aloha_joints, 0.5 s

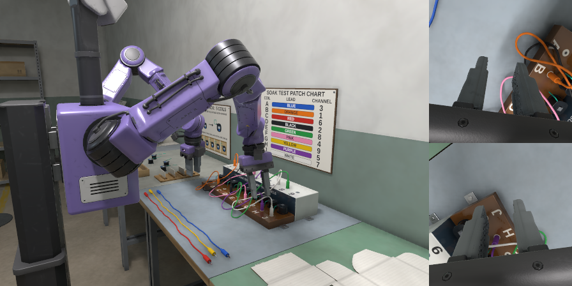R joints 132 28 41 107 -46 -77 6, 496 -180 128, 8 -17 -98, -95 28 -13, 32. L joints 148 17 27 122 -41 -57 6, 425 179 115, 7 18 -98, 93 34 13, 32. Torso joints 713. Base. Camera -32 -890 462, 45 87 -20, 89 -46 -1
[2.578, 0.294, 0.476, 2.132, -0.713, -0.992, 0.105, 0.34, 2.308, 0.484, 0.709, 1.860, -0.804, -1.336, 0.110, 0.34, 0.713, 0.000, 0.000, 0.000]

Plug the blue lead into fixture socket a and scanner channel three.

[2.574, 0.085, 0.421, 2.267, -0.734, -1.162, 0.188, 0.34, 2.366, 0.258, 0.604, 2.108, -0.813, -1.481, 0.317, 0.34, 0.713, 0.000, 0.000, 0.000]
